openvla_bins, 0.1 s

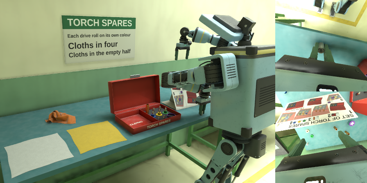R 355 -269 1765, -5 94 33, -82 16 -56, 110. L 465 152 1589, -4 94 33, -82 16 -55, 18. Base. Camera 665, 4 -95 -32

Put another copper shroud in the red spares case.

128 128 128 128 128 128 255 127 115 124 128 128 128 31 128 128 128
